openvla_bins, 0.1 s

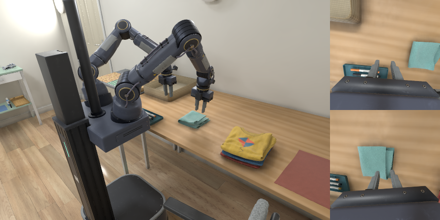R 195 -4 1213, -3 85 52, 79 34 -51, 30. L 23 -99 1362, 9 89 44, 71 25 -66, 33. Base. Camera 1423, -8 -89 -44

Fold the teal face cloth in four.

128 133 133 128 134 132 64 127 128 128 128 129 129 76 128 128 128
